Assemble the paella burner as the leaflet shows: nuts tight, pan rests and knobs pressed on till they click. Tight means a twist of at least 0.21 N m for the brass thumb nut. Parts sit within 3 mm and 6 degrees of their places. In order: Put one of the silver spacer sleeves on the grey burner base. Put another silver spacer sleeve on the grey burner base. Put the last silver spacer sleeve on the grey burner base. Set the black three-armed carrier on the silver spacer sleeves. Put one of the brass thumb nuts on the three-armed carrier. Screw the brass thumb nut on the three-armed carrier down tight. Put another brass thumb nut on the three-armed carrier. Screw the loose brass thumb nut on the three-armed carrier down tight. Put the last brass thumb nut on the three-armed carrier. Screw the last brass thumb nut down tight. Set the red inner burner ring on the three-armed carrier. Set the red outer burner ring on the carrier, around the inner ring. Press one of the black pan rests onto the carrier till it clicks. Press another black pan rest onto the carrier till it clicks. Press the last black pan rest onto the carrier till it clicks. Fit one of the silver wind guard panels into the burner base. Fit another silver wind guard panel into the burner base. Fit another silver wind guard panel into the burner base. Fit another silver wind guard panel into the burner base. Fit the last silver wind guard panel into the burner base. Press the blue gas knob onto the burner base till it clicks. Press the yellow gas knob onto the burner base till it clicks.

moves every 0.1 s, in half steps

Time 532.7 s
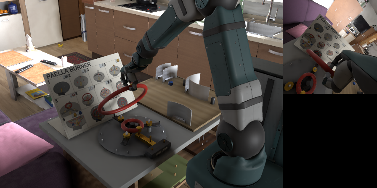C528 R487626505504600503443500582005t519532609i519558607m506545562e540522420

R530530465497504500500t500521489i505480483
R529532467
R529534467498502499500
R527536468498502499500t500523487i505480485
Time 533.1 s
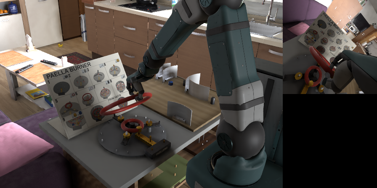C528 R492632499504600502445500583005t519531609i519557606m506545562e542520418

R526538470
R523540473498504499500
R524544476
R522546477500502500500t500521488i504482488
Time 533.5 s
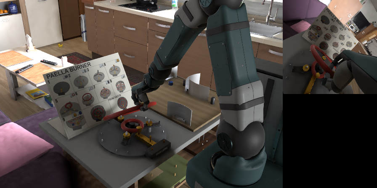C528 R497641492504600502446501584006t519530610i519557605m506545562e542521419

R520544477500502500500t499518490i503485491
R517542480t498514492i502489494m500501499
R513538485t499515491
R509530489500502500500t499518490i501488493
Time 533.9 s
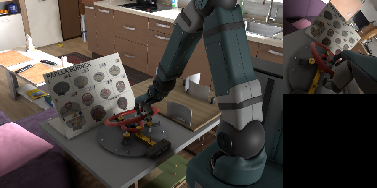C528 R501650488504600502447501585006t517530610i522557606m506546562e540523423

R504516493t501520488i500486491m500500501
Rt504520488i500485490
Rt507521488i502483488
Rt508522488i504482487
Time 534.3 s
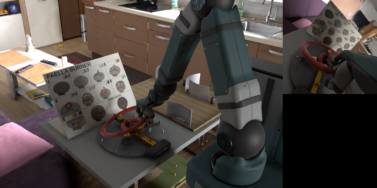C528 R501652487504600502447500585004t512533608i519557606m506546562e539523424

R500498503
R499490504506504505500t508522487
R499482504511508512500
R499480504513510516500
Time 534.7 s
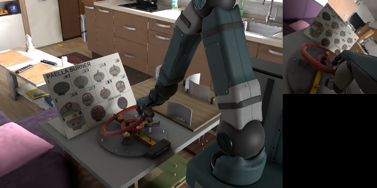C528 R501650488498600506450494586003t513533607i519557607m506546563e540523423

R498482506514510517500
R498482506514510517500t508520489
R498482506513508516500
R500486503509506511500
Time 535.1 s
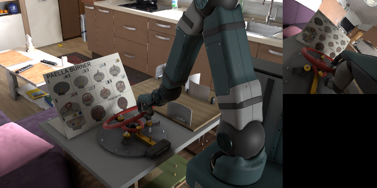C528 R500647489488598515457481588003t514534606i519558608m506546563e541522422

R502492501
hold
hold
hold
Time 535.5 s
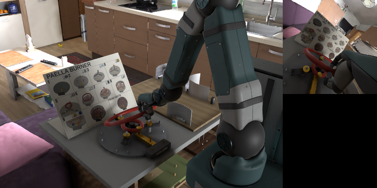C528 R500646489487598516458480588003t516534606i518558608m506546563e541522422

R504510495
R508522491
R510532488
R512536489
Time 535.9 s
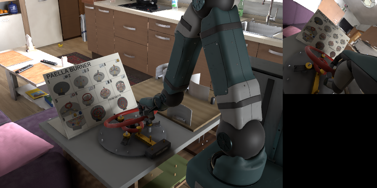C528 R501651487487598517458479588003t516533606i518558608m506546563e539524425

R512538489
R511538491
R508538494500502500500
R508538497
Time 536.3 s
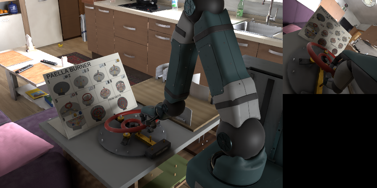C528 R503660485487598517458480589004t516533607i519557607m506546563e536528432

R507538498t505521488
R505538497
R504534498
R503526500
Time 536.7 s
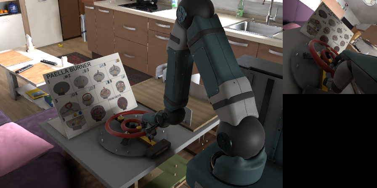C528 R503667485487598517458479589004t517532608i519557606m506546563e532534439

R503514500t505522487i504482488
hold
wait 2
R503500503i504483489
hold
